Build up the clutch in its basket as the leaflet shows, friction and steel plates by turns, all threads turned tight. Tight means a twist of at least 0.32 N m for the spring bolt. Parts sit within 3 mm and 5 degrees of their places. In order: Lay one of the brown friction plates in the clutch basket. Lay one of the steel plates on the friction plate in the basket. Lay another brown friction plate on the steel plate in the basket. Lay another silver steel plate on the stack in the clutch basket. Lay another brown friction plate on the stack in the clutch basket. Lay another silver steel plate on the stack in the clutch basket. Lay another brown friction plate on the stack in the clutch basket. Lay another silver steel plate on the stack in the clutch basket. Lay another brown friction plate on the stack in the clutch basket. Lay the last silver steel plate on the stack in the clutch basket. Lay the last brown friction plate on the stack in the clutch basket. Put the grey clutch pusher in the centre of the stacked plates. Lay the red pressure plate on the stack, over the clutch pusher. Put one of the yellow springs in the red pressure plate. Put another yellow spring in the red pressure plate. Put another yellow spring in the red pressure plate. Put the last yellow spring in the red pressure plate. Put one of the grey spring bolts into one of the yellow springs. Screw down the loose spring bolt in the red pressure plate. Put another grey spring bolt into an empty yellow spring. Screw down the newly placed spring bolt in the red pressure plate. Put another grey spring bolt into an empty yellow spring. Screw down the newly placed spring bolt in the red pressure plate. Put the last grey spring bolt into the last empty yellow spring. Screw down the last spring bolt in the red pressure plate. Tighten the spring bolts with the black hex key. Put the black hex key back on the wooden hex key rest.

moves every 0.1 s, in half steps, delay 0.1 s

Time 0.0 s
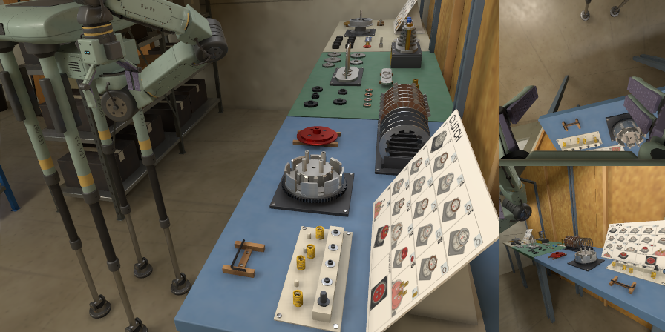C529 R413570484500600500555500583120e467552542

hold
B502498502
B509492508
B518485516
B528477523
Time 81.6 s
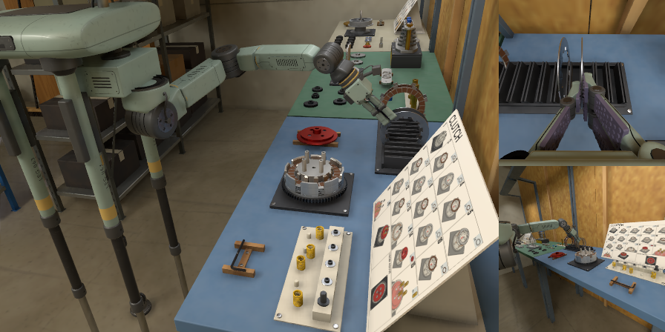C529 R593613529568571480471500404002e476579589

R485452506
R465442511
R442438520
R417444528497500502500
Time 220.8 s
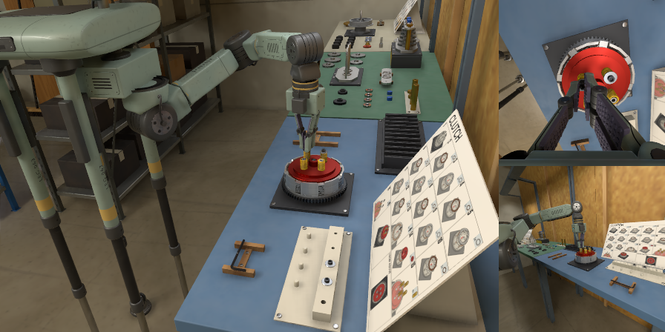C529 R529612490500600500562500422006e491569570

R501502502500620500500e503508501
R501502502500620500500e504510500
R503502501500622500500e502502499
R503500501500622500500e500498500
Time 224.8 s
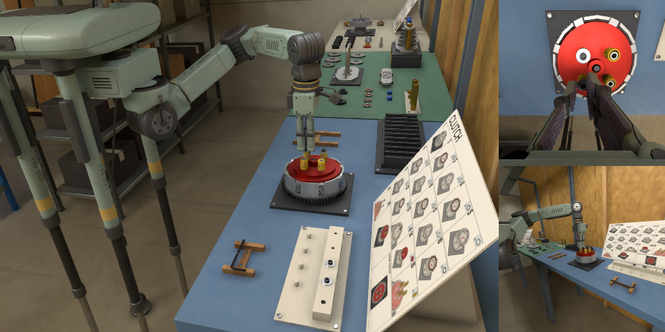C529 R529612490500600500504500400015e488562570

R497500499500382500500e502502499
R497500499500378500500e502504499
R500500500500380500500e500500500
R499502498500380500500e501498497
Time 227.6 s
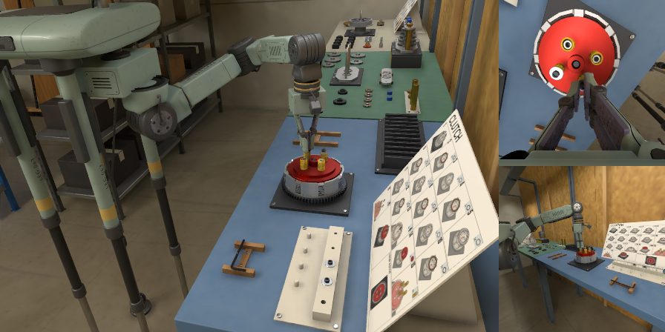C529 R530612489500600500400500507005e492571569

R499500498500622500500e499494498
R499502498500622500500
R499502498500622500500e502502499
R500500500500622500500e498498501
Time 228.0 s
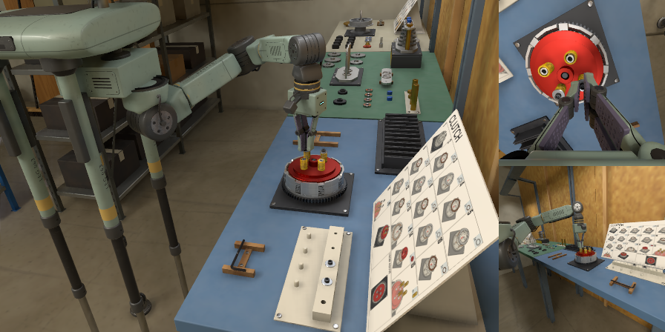C529 R530612489500600500443500582005e493571569

R498500501499620498500e493490504
R498500501500622500500
R498500501500620500500e500498500
R498500501500620500500e500502500
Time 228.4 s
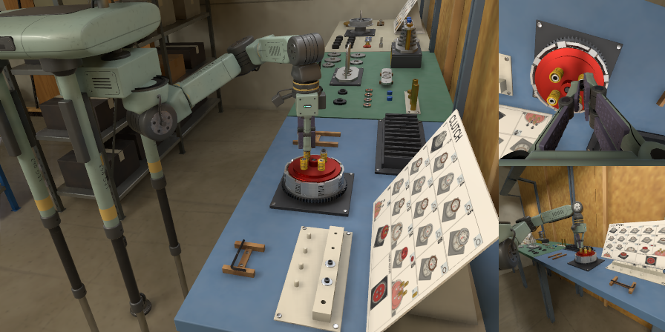C529 R529612489500600500528500596005e492571569

R498500501500602500509
R500500500500524500500
R500498500500434500500
R500498500500386500500e484458500
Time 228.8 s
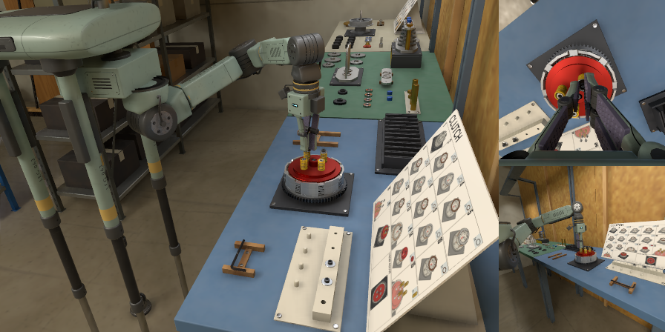C529 R529612489500600500555500583015e492571569

R502498499500378500500
R503500498500380500500
R503500501500378500500e487472498
R501500502500378500500e493484500
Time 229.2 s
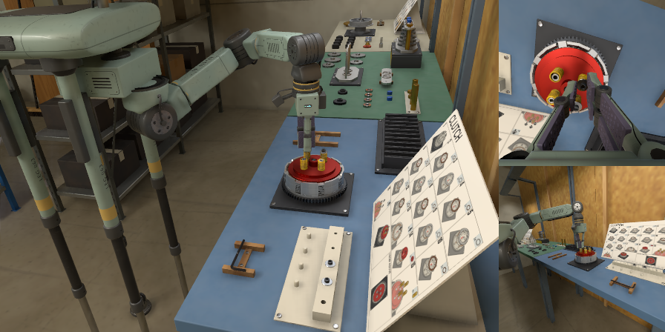C529 R530612489500600500481500598015e489562569

R501500502500378500500e499502503
R501500502500380500500e498498501
R501500502500378500500e501504502
R501498502500378500500e498498501
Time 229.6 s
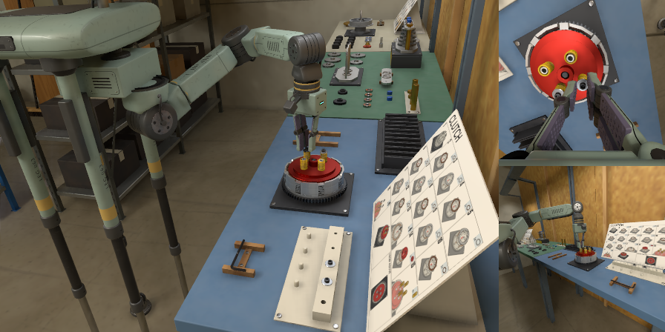C529 R530612489500600500412500548015e488562569

R501500502500378500500e501506502
R501500502500380500500e497496502
R498500501500378500500e499502503
R498500501500378500500e499502503
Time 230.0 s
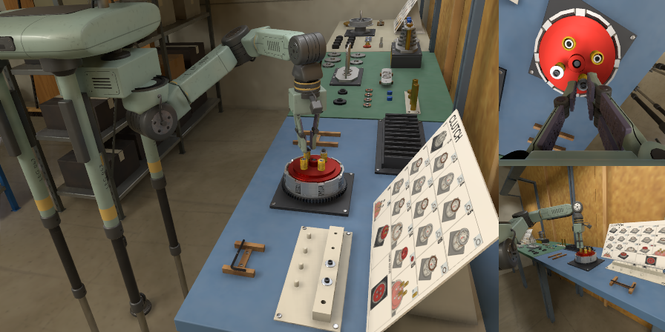C529 R530612490500600500407500463015e488562569

R498500501500378500500e499504503
R498500501500378500500e498498501
R498500501500380500500e497496502
R498500501500382500500e501504502
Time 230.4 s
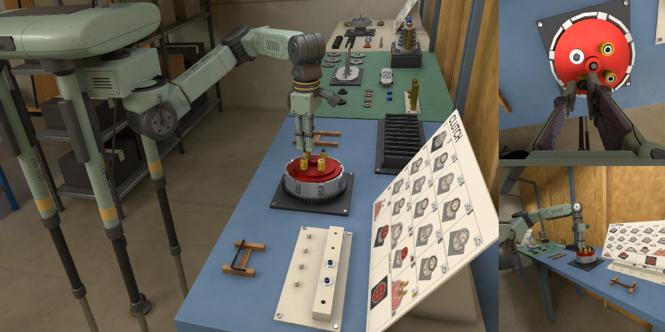C529 R530612490500600500481500402015e488562570

R498500501500378500500e499498498
R499500498500378500500e500500500
R499500498500378500500e499496498
R499502498500378500500e505506497
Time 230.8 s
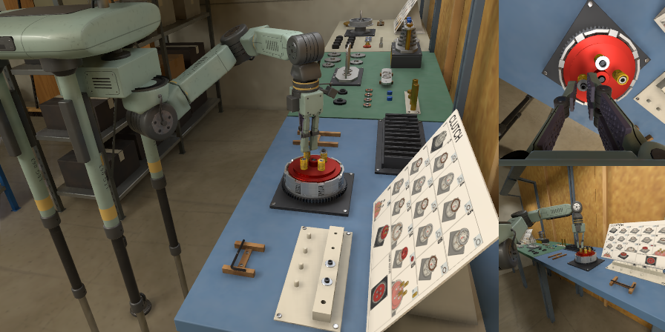C529 R529612490500600500564500423015e488562570

R499502498501378502500e500494496
R499502498500378500500e497488495
R499500498500386500500e496490498
R499500498500430500500
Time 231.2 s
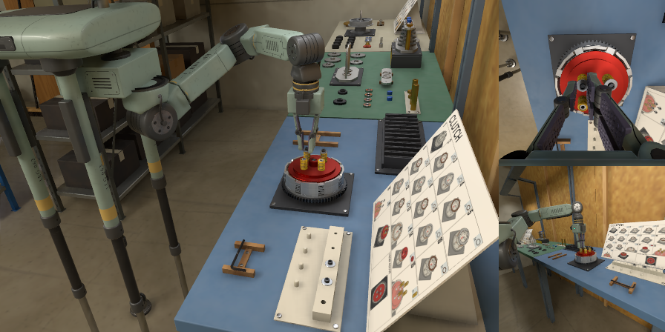C529 R529612490500600500599500489015e487560569

R500500500500472500500
hold
hold
R500500500500550500491
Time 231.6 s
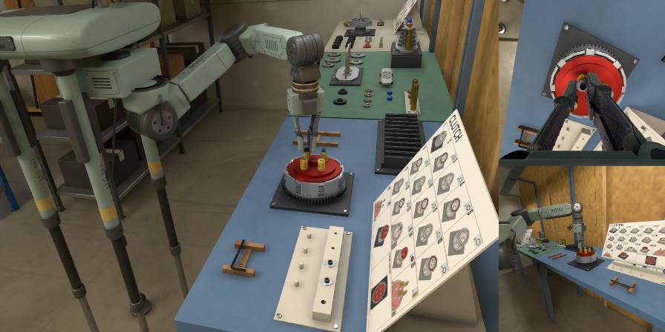C529 R529612489500600500599500511015e487560569

R501500502500598500500e519544505
R501502502500618500500
R501502502500622500500
R501502502500622500500
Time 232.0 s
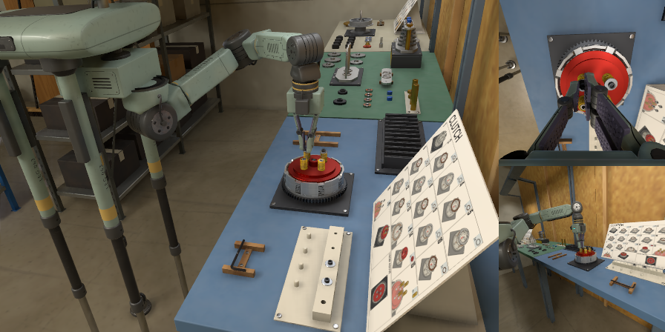C529 R529612490500600500585500447006e491569570

R501500502500620500500e506512499
R501500502500620500500e502502499
R501500502500620500500e497492499
R503500501500620500500
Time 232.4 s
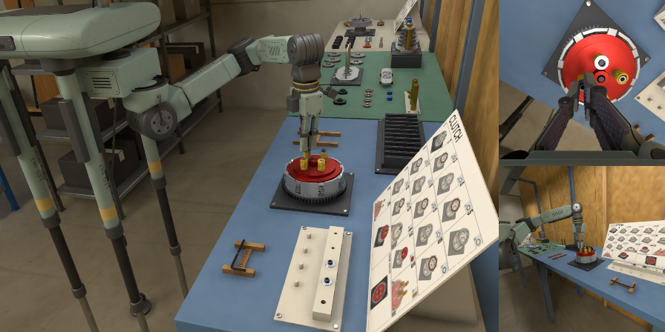C529 R529612490500600500512500401006e492571570

R503500501502620499500e501498497
R502500499500622500500e502502499
R502500499500622500500e497492499
R502500499500620500500e500500500
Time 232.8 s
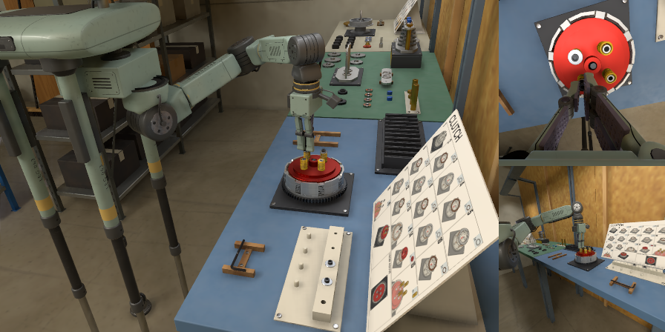C529 R530612490500600500431500428005e492571569

R502500499500620500500e500498500
R502500499500620500500e502502499
R502500499500622500500e498496501
R499500498500622500500e500500500
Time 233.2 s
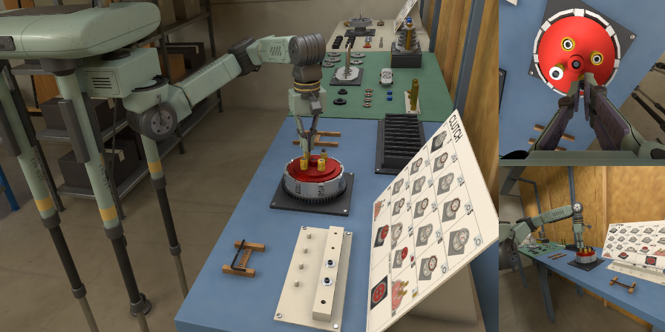C529 R530612489500600500400500506005e492571569

R499500498500622500500e502504499
R499500498500620500500e500500500
R499500498500622500500e500498500
R499500498500620500500e498494501
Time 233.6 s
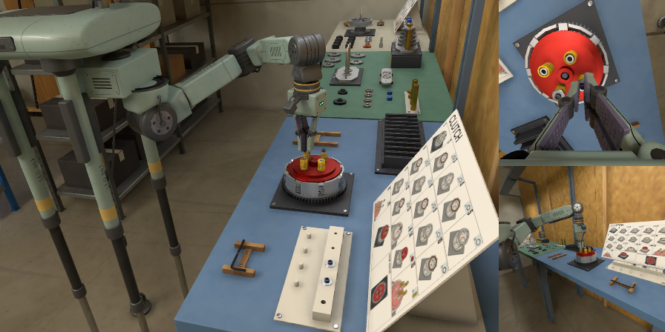C529 R530612489500600500442500581005e492571569

R498500501500622500500
R498500501500622500500e498498501
R498500501500622500500e500502500
R498500501500620500500
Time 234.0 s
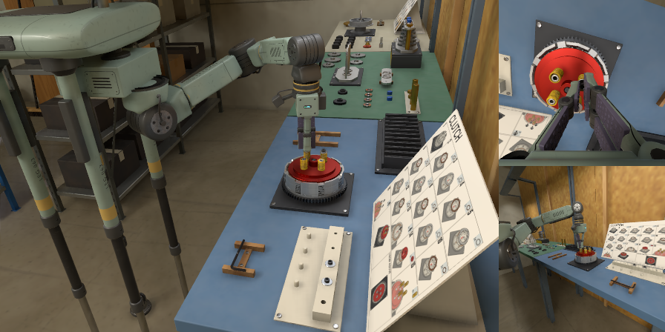C529 R529612489500600500526500597005e492571569

R498500501500608500509
R500500500500522500500
R500498500500432500500
R502498499500388500500e484456500
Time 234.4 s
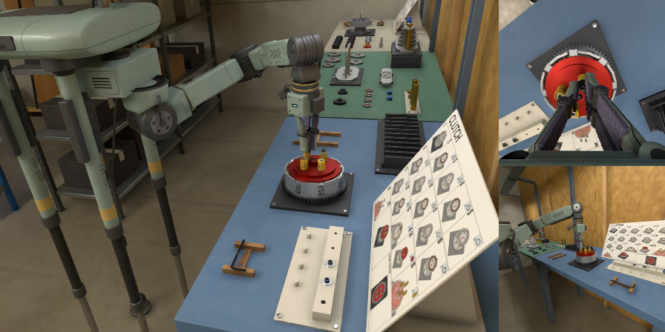C529 R529612489500600500563500577015e493573569

R502498499500378500500
R503500501500380500500
R503500501500380500500
R500500500500378500500e486470499
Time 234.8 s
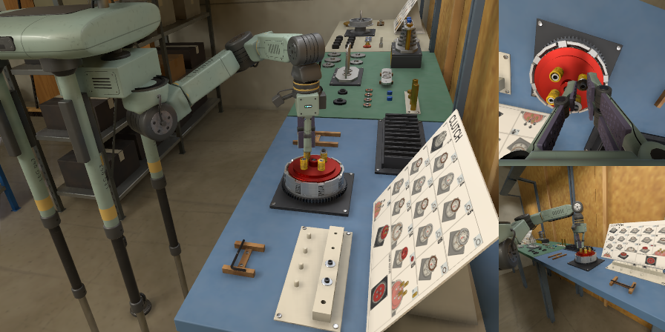C529 R530612489500600501481499598015e489564569

R501498502499378498500e493486500
R501500502499378498500e499504503
R501500502498382501500e499500503
R501500502498378501500e501502502
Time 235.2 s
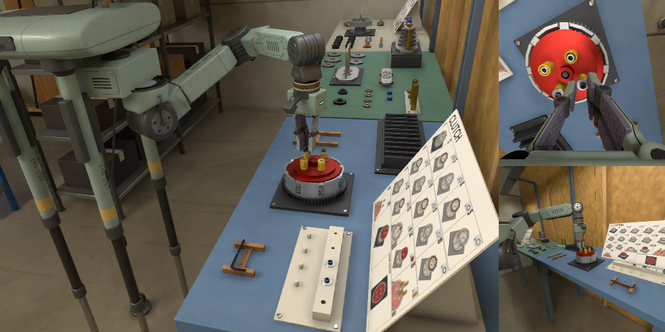C529 R530612489500600500412500548015e488562569

R501500502500378500500e498496501
R498502501500380500500e501506502
R498500501500380500500e496496500
R499500503500376500500e500502500
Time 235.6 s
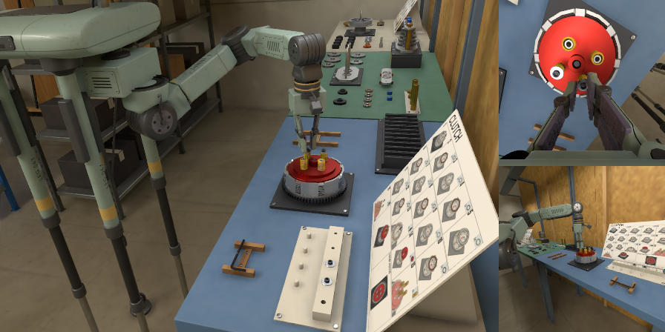C529 R530612490500600500407500462015e488562569

R499498503500378500500e496492500
R498500501500380500500e501502502
R498500501500380500500e500502500
R499500498500382500500e502504499
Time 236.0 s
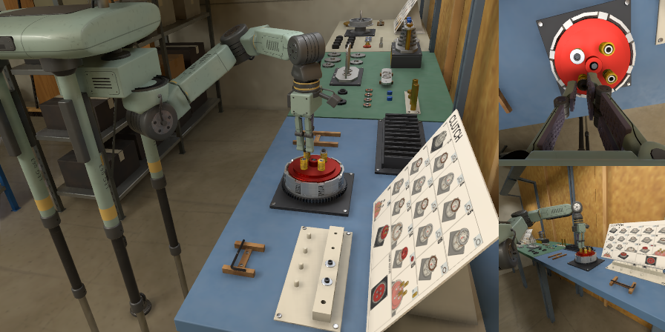C529 R530612490500600500482500402015e488562570

R497500499500380500500e503506501
R497500499500380500500e500500500
R497500499500378500500e500498500
R499500498500376500500e499494498
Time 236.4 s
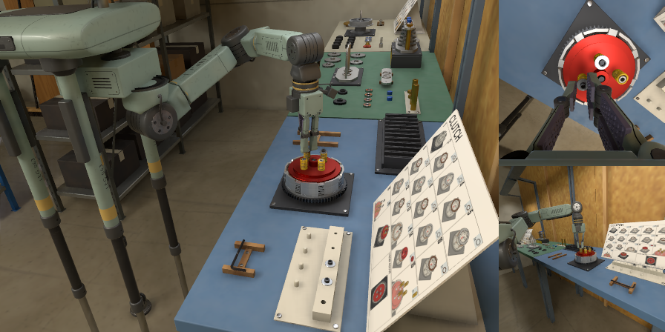C529 R529612490500600500555500416015e488562570

R499502498500378500500e501498497
R500504500500382500500e499496498
R501502497500388500500
R501500497500430500500
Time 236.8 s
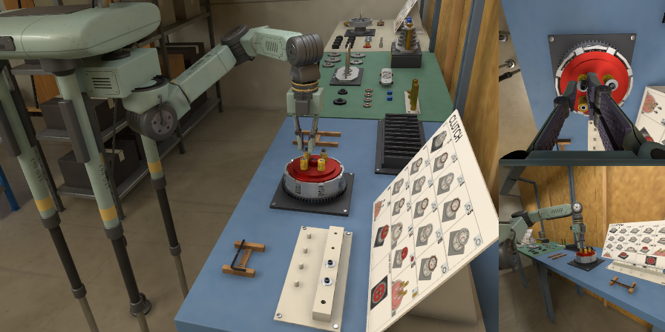C529 R529613490500600500599500490015e487560569

R500498500500472500500
hold
hold
R500500500500550500491
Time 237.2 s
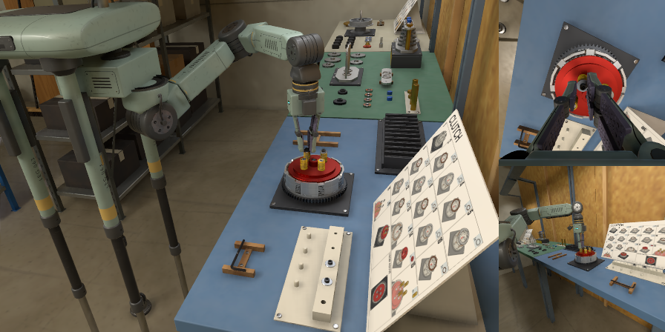C529 R529612490500600500599500511015e486558569

R501500502500598500500e519544505
R501502502500618500500
R501502502500622500500
R501502502500622500500
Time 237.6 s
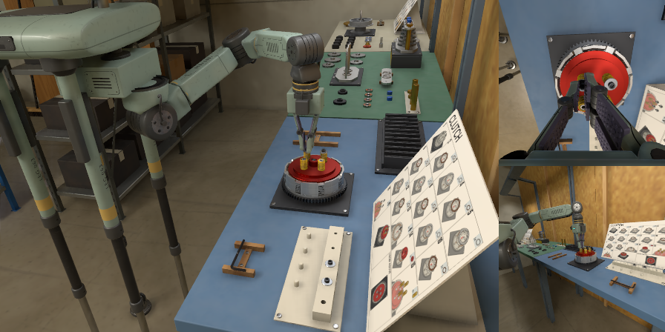C529 R529612490500600500578500437006e490567570

R501502502500620500500e511524498
R501502502500620500500e504510500
R501502502500622500500e498498501
R503502501500620500500e501500497
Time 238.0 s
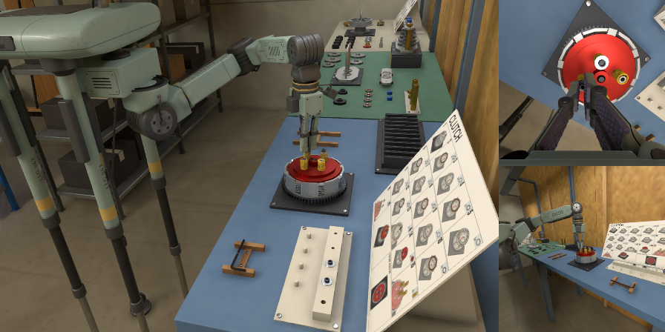C529 R529612490500600500512500401006e492571570

R503502501502620499500e503506498
R502502499502620499500e502500499
R502502499500620500500e500498500
R502502499500620500500e499496498
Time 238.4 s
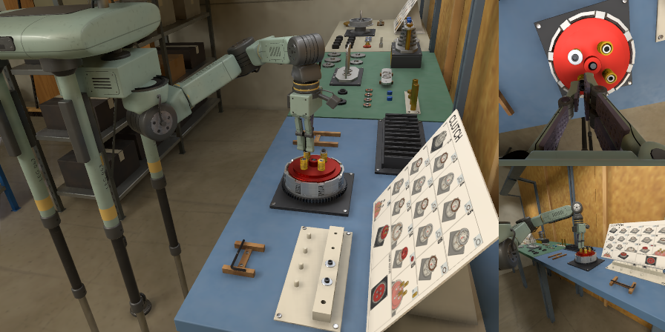C529 R530612490500600500423500436006e492571569

R502502499500620500500
R502502499500622500500e501498497
R502500499500616500500
R500500500500590500500e502502499
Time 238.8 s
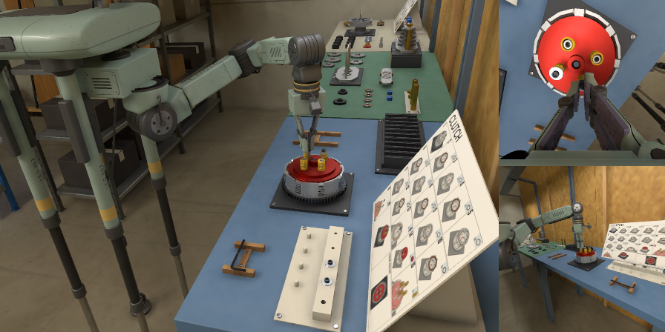C529 R530612489500600500401500517006e492571569

R500500500500558500500e496488500
R500500500500544500500e493480500
R500500500500540500500
R500500500500538500500
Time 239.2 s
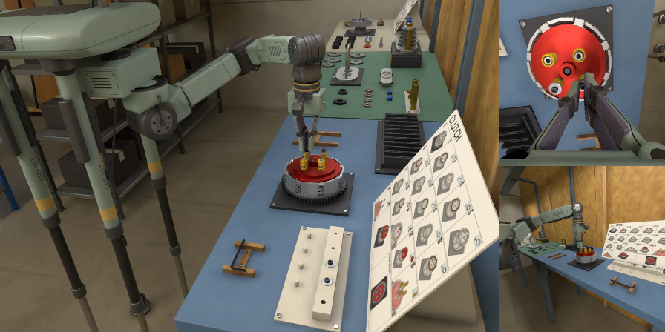C529 R530612489500600500413500549006e492570569

R500500500500544500500
R499500498500572500500e500498500
R499500498500598500500e499494498
R500500500500480500500e502504499
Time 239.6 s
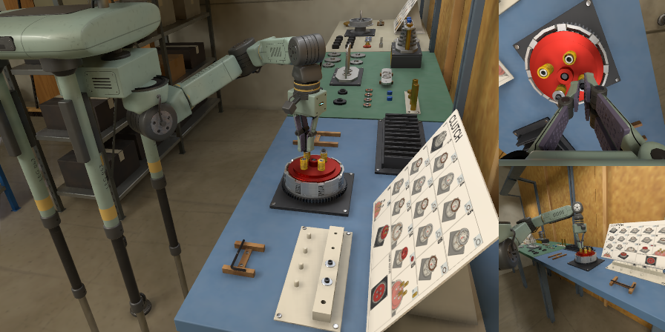C529 R530612489500600500442500581007e492571569

hold
hold
hold
hold
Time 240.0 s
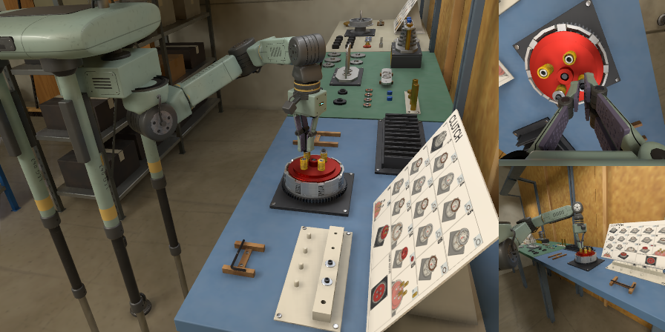C529 R530612489500600500428500569006e493572569

R500500500500500500513
hold
hold
hold
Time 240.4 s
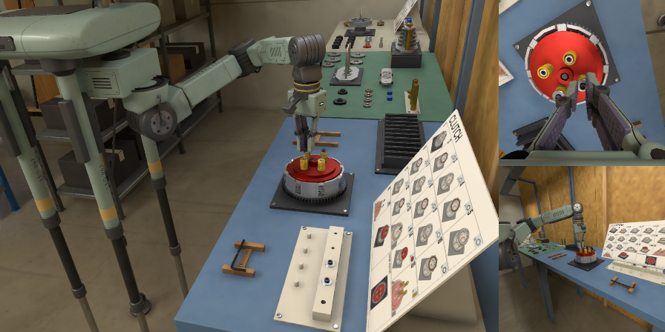C529 R530612489500600500428500569018e493572569

hold
hold
R500498500
R500492500
R501486497500498500500
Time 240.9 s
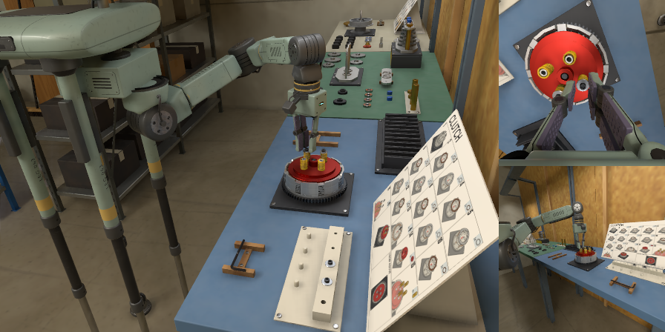C529 R530611489500600500427500569019e492571569

R500476488500492500500
R500472472500482500500
R499474447500464500500
R499484422500446500500
